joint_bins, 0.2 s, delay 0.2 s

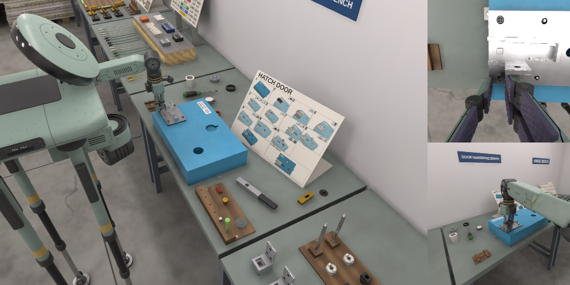R joints -110 104 70 121 71 99 -16, 495 287 128, 2 5 -100, 1 -100 -5, 16. Torso joints 608. Base. Camera 153 -980 1042, 33 67 -67, 89 -45 0

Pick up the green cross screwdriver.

133 138 125 112 120 133 114 100 128 128 128 128
